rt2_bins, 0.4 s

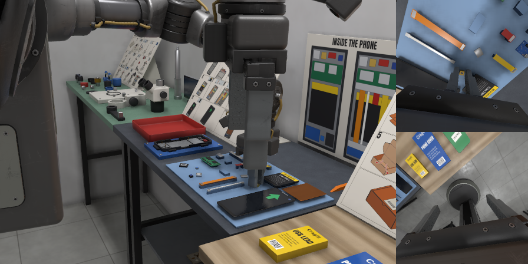R 318 -161 1061, 0 0 -100, -31 -95 0, 110. L 562 235 801, 0 1 -100, 89 46 0, 16. Base. Camera 135 -508 1188, 34 89 -30, 94 -35 1

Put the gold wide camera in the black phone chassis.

0 128 128 128 128 128 128 0 128 128 128 128 128 128 233 128 128 128
